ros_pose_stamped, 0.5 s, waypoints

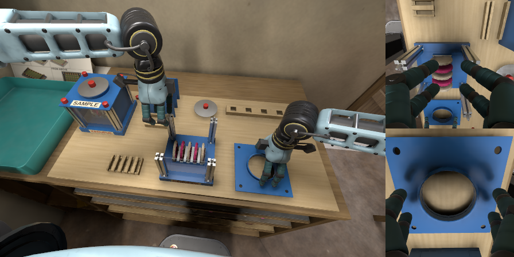R 395 -195 932, -1 0 -100, -100 -1 1, 112, tips 19 -64 131, 19 64 131, -19 64 131, -19 -64 131. L 429 137 1082, 0 -1 -100, 100 0 0, 28, tips 19 22 131, 19 -22 131, -19 -22 131, -19 22 131. Base. Head 7 54. Camera 126 9 1457, 58 7 -81, 13 -99 0
right_pose: {position: {x: 0.3947, y: -0.1946, z: 0.9319}, orientation: {x: 0.711, y: -0.703, z: -0.002, w: 0.003}}
right_gripper: {position: 0.1117}
right_thumb: {thumb_x: 0.0187, thumb_y: -0.0640, thumb_z: 0.1313}
right_index: {index_x: 0.0186, index_y: 0.0639, index_z: 0.1311}
right_middle: {middle_x: -0.0186, middle_y: 0.0640, middle_z: 0.1311}
right_ring: {ring_x: -0.0186, ring_y: -0.0639, ring_z: 0.1312}
left_pose: {position: {x: 0.4286, y: 0.1369, z: 1.0824}, orientation: {x: 0.706, y: 0.708, z: -0.005, w: 0.004}}
left_gripper: {position: 0.0277}
left_thumb: {thumb_x: 0.0186, thumb_y: 0.0218, thumb_z: 0.1311}
left_index: {index_x: 0.0186, index_y: -0.0221, index_z: 0.1313}
left_middle: {middle_x: -0.0186, middle_y: -0.0221, middle_z: 0.1310}
left_ring: {ring_x: -0.0186, ring_y: 0.0223, ring_z: 0.1307}
base: {forward: 0.0000, left: 0.0000, turn_left: 0.000}
head: {pan: 0.126, tilt: 0.942}

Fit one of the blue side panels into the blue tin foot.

right_pose: {position: {x: 0.3946, y: -0.1946, z: 0.9319}, orientation: {x: 0.711, y: -0.703, z: -0.002, w: 0.003}}
right_index: {index_x: 0.0186, index_y: 0.0647, index_z: 0.1313}
right_middle: {middle_x: -0.0186, middle_y: 0.0641, middle_z: 0.1316}
right_ring: {ring_x: -0.0186, ring_y: -0.0634, ring_z: 0.1310}
left_pose: {position: {x: 0.5835, y: 0.2320, z: 1.0332}, orientation: {x: 0.700, y: 0.714, z: 0.020, w: 0.017}}
left_gripper: {position: 0.0278}
left_thumb: {thumb_x: 0.0186, thumb_y: 0.0225, thumb_z: 0.1310}
left_index: {index_x: 0.0186, index_y: -0.0219, index_z: 0.1313}
left_middle: {middle_x: -0.0186, middle_y: -0.0219, middle_z: 0.1310}
left_ring: {ring_x: -0.0186, ring_y: 0.0224, ring_z: 0.1307}
base: {forward: 0.0000, left: -0.0001, turn_left: 0.000}
